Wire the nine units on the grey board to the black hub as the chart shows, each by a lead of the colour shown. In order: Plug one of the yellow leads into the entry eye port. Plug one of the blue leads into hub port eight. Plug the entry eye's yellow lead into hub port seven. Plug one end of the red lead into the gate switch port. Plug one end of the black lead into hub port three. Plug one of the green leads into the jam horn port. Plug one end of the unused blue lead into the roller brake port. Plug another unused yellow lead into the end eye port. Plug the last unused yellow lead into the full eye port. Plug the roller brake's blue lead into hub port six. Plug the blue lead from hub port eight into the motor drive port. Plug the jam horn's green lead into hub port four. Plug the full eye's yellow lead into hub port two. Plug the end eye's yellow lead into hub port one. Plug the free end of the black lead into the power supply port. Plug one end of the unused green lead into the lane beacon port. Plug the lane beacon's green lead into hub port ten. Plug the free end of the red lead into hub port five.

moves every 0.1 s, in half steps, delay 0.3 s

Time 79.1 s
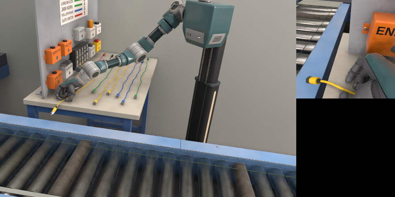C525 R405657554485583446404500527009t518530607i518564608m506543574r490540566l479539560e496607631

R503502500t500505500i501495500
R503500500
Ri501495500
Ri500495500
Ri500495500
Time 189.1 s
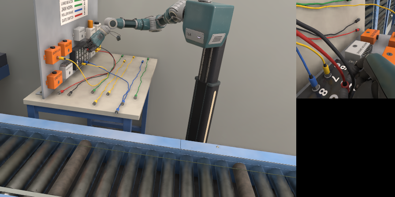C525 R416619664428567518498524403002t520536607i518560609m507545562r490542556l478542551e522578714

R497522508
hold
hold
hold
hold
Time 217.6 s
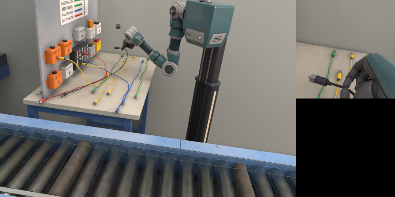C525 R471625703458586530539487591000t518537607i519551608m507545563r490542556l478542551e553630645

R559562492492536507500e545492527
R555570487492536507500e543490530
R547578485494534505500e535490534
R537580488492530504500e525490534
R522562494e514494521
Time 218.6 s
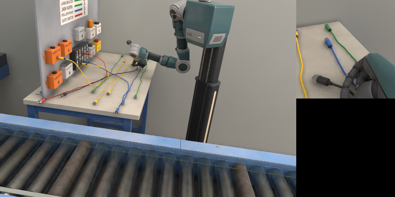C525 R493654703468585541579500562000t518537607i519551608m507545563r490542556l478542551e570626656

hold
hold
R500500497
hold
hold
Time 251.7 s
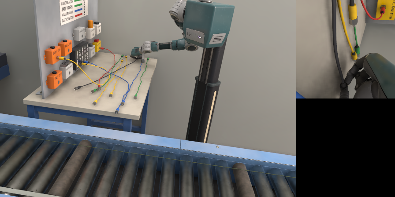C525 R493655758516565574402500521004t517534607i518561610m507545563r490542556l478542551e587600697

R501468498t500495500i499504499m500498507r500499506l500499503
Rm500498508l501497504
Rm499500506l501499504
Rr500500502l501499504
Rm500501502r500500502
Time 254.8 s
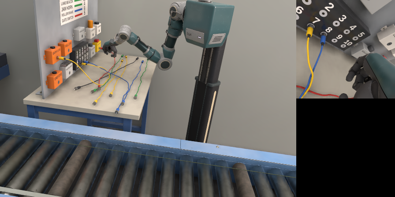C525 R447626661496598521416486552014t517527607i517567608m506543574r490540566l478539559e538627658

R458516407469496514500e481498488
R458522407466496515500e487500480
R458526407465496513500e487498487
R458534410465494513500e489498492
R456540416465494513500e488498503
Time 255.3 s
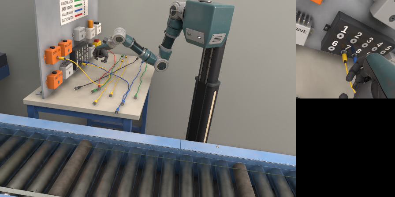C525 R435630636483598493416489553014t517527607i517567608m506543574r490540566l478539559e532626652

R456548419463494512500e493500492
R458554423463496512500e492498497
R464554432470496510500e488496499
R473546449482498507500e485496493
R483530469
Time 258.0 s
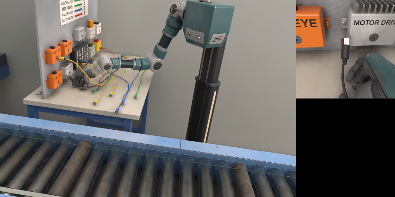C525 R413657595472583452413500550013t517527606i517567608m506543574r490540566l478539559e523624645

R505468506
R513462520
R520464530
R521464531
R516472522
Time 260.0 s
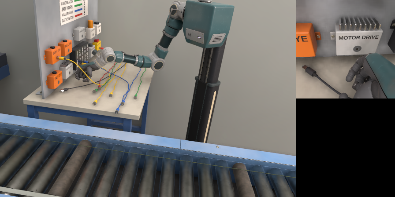C525 R417647601472583452413500550012t517528607i517566608m506543574r490540567l478539559e526625651

hold
hold
hold
hold
hold
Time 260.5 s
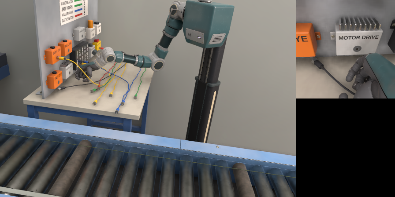C525 R417647601472583452413500550012t517528607i517566608m506543574r490540567l478539559e526625651

hold
hold
hold
hold
hold
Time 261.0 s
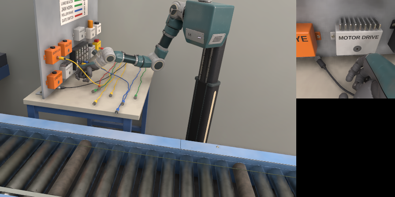C525 R417647601472583452413500550012t517528607i517566608m506543574r490540567l478539559e526625651

hold
hold
hold
hold
hold
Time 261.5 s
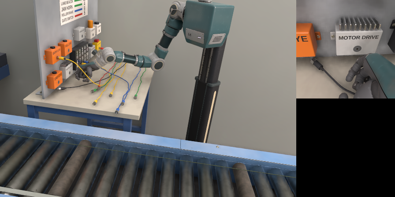C525 R417647601472583452413500550012t517528607i517566608m506543574r490540567l478539559e526625651

hold
hold
hold
hold
hold
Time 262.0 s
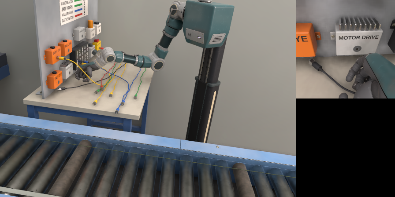C525 R417647601472583452413500550012t517528607i517566608m506543574r490540567l478539559e526625651

hold
hold
hold
hold
hold
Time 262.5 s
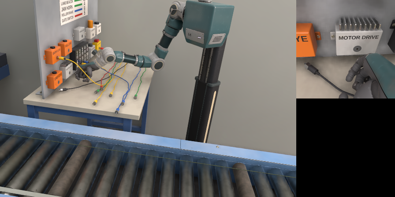C525 R417647601472583452413500550012t517528607i517566608m506543574r490540567l478539559e526625651

hold
hold
hold
hold
hold
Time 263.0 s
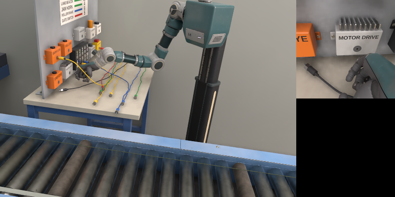C525 R417647601472583452413500550012t517528607i517566608m506543574r490540567l478539559e526625651

hold
hold
hold
hold
hold
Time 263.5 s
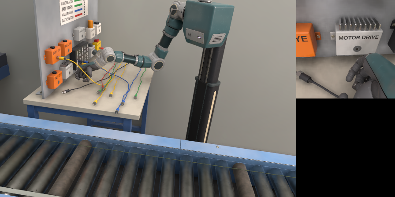C525 R417647601472583452413500550012t517528607i517566608m506543574r490540567l478539559e526625651

hold
hold
hold
hold
hold
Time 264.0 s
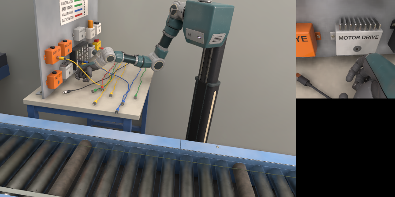C525 R417647601472583452413500550012t517528607i517566608m506543574r490540567l478539559e526625651

hold
hold
hold
hold
hold
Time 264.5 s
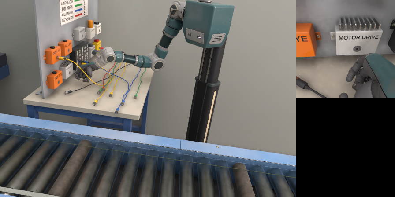C525 R417647601472583452413500550012t517528607i517566608m506543574r490540567l478539559e526625651

hold
hold
hold
hold
hold
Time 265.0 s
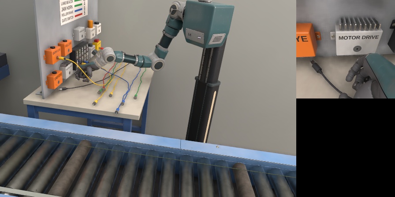C525 R417647601472583452413500550012t517528607i517566608m506543574r490540567l478539559e526625651

hold
hold
hold
hold
hold
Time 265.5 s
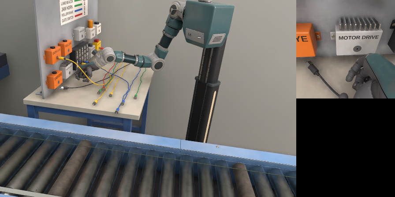C525 R417647601472583452413500550012t517528607i517566608m506543574r490540567l478539559e526625651

hold
hold
hold
hold
hold
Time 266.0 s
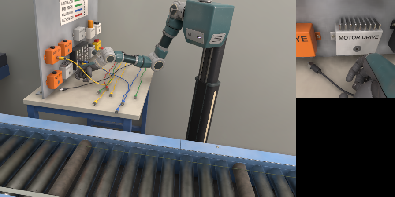C525 R417647601472583452413500550012t517528607i517566608m506543574r490540567l478539559e526625651

hold
hold
hold
hold
hold
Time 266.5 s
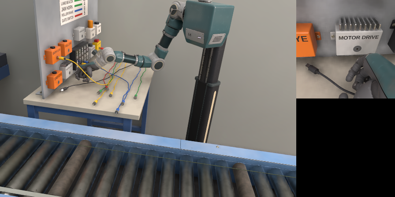C525 R417647601472583452413500550012t517528607i517566608m506543574r490540567l478539559e526625651

hold
hold
hold
hold
hold
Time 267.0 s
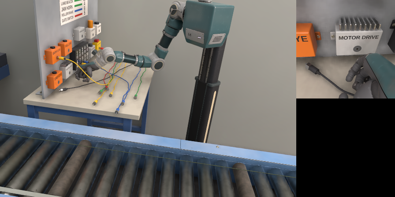C525 R417647601472583452413500550012t517528607i517566608m506543574r490540567l478539559e526625651

hold
hold
hold
hold
hold
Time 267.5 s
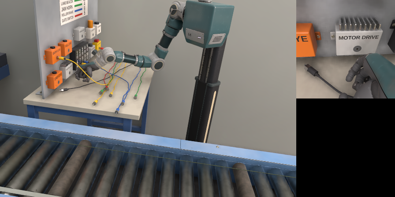C525 R417647601472583452413500550012t517528607i517566608m506543574r490540567l478539559e526625651

hold
hold
hold
hold
hold
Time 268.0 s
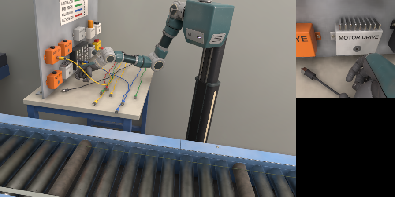C525 R417647601472583452413500550012t517528607i517566608m506543574r490540567l478539559e526625651

hold
hold
hold
hold
hold
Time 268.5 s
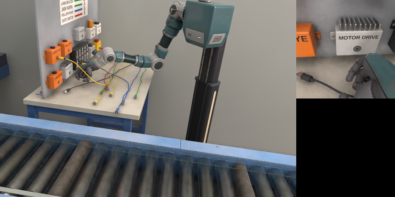C525 R417647601472583452413500550012t517528607i517566608m506543574r490540567l478539559e526625651

hold
hold
hold
hold
hold
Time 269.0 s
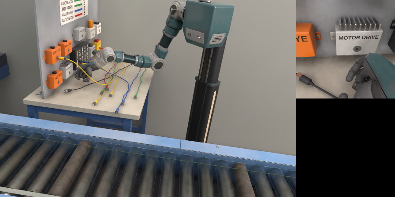C525 R417647601472583452413500550012t517528607i517566608m506543574r490540567l478539559e526625651

hold
hold
hold
hold
hold
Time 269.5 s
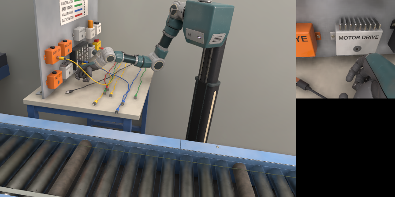C525 R417647601472583452413500550012t517528607i517566608m506543574r490540567l478539559e526625651

hold
hold
hold
hold
hold
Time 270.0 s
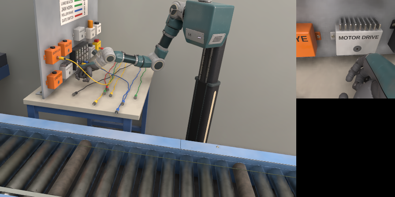C525 R417647601472583452413500550012t517528607i517566608m506543574r490540567l478539559e526625651

hold
hold
hold
hold
hold
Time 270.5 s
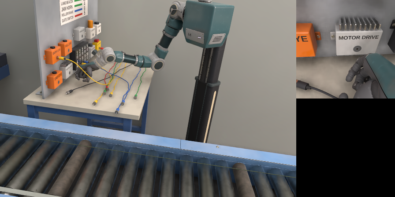C525 R417647601472583452413500550012t517528607i517566608m506543574r490540567l478539559e526625651

hold
hold
hold
hold
hold
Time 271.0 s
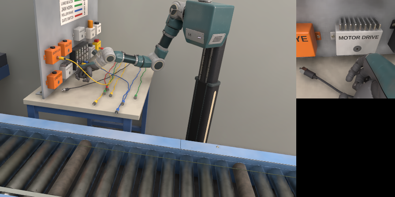C525 R417647601472583452413500550012t517528607i517566608m506543574r490540567l478539559e526625651

hold
hold
hold
hold
hold
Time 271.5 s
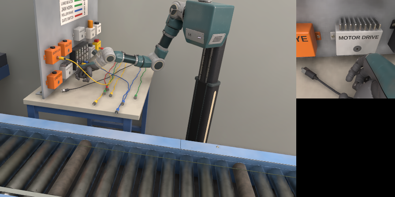C525 R417647601472583452413500550012t517528607i517566608m506543574r490540567l478539559e526625651

hold
hold
hold
hold
hold
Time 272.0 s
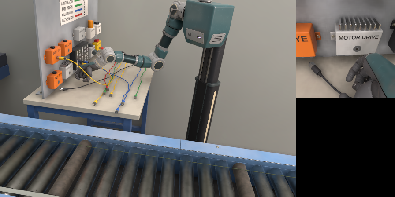C525 R417647601472583452413500550012t517528607i517566608m506543574r490540567l478539559e526625651

hold
hold
hold
hold
hold
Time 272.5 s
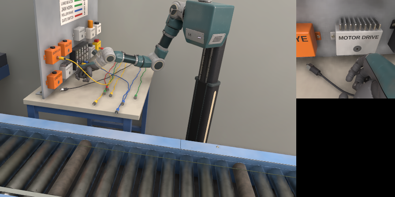C525 R417647601472583452413500550012t517528607i517566608m506543574r490540567l478539559e526625651

hold
hold
hold
hold
hold
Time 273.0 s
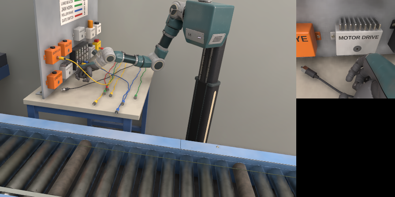C525 R417647601472583452413500550012t517528607i517566608m506543574r490540567l478539559e526625651

hold
hold
hold
hold
hold
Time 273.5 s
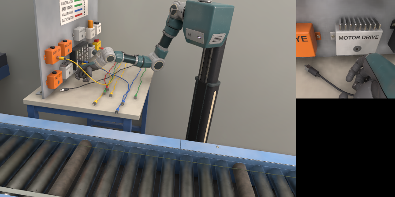C525 R417647601472583452413500550012t517528607i517566608m506543574r490540567l478539559e526625651

hold
hold
hold
hold
hold
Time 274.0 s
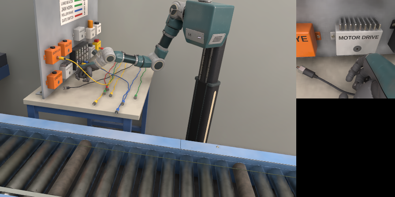C525 R417647601472583452413500550012t517528607i517566608m506543574r490540567l478539559e526625651

hold
hold
hold
hold
hold
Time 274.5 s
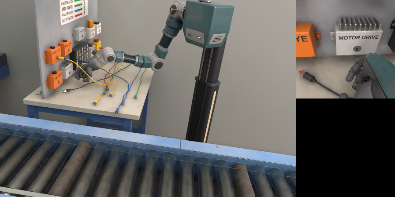C525 R417647601472583452413500550012t517528607i517566608m506543574r490540567l478539559e526625651

hold
hold
hold
hold
hold
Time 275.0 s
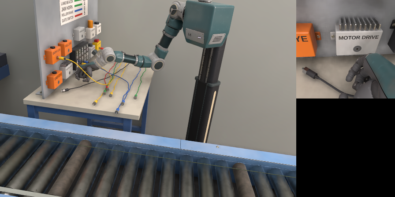C525 R417647601472583452413500550012t517528607i517566608m506543574r490540567l478539559e526625651

hold
hold
hold
hold
hold
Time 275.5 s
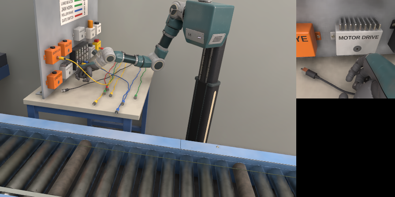C525 R417647601472583452413500550012t517528607i517566608m506543574r490540567l478539559e526625651

hold
hold
hold
hold
hold
